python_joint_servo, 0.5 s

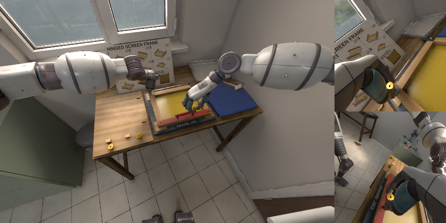R joints 110 64 -104 114 114 -51 -59, 558 -203 136, 0 1 -100, -9 100 1, 18, tips 22 38 153, 34 77 154, 9 77 154. L joints 104 34 -100 100 47 -56 65, 770 16 99, 0 0 -100, -96 29 0, 17, tips 21 -38 153, 34 -74 155, 9 -77 154. Torso joints 487. Base. Head -8 54. Camera 184 -11 642, 59 -8 -80, -13 -99 0
right.servo_j([1.912, 1.121, -1.819, 1.997, 1.996, -0.897, -1.033])
right.gripper.move(0.018)
right.move_thumb(0.022, 0.038, 0.153)
right.move_index(0.034, 0.077, 0.154)
right.move_middle(0.009, 0.077, 0.154)
left.servo_j([1.817, 0.599, -1.751, 1.743, 0.822, -0.977, 1.130])
left.gripper.move(0.017)
left.move_thumb(0.021, -0.038, 0.153)
left.move_index(0.034, -0.074, 0.155)
left.move_middle(0.009, -0.077, 0.154)
torso.move(0.487)
base.move(0.000, 0.000, 0.000)
head.move(-0.134, 0.935)

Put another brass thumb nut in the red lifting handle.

right.servo_j([1.871, 1.208, -1.806, 1.844, 2.091, -0.989, -1.270])
right.gripper.move(0.003)
right.move_thumb(0.023, 0.053, 0.149)
right.move_index(0.033, 0.071, 0.152)
right.move_middle(0.009, 0.071, 0.152)
left.servo_j([1.807, 0.588, -1.748, 1.741, 0.793, -0.992, 1.163])
left.gripper.move(0.003)
left.move_thumb(0.023, -0.053, 0.149)
left.move_index(0.032, -0.066, 0.152)
left.move_middle(0.008, -0.071, 0.151)
torso.move(0.486)
head.move(-0.133, 0.935)
